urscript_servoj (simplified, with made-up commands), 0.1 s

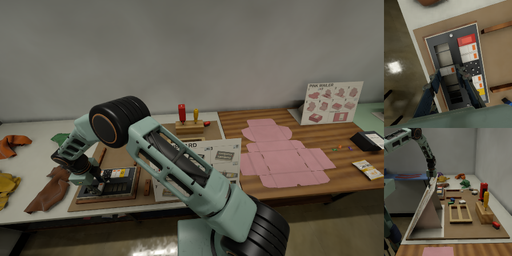R joints -50 60 21 76 -23 44 -14, 309 555 81, 0 8 -100, 100 0 0, 43. Torso joints 423. Base. Camera 0 129 780, 69 -5 -73, -8 -100 0
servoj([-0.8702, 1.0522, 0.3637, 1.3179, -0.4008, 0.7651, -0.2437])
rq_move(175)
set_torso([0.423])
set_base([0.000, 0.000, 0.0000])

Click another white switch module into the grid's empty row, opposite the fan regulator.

rq_move(156)
